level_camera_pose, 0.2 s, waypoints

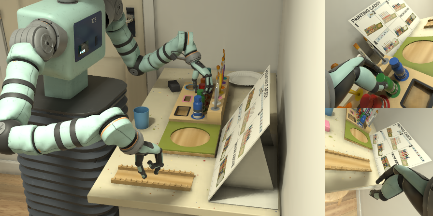R -55 659 960, 0 100 0, 87 0 50, 12, tips 13 22 104, 13 56 106, 5 36 62. L 122 672 1513, -12 98 -18, -84 0 54, 21, tips 13 -22 104, 17 -55 105, 3 -56 105. Base. Camera 780, -2 44 90, 100 3 0
R486665490500600500587500550012t500500500i500500500m500500500 L531668628488598482416500554021t500500500i500500500m500500500 B500500500

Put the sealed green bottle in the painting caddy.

R486665490500600500587500550011 L530668628488598482416500554006t500492499i500505499m500503499
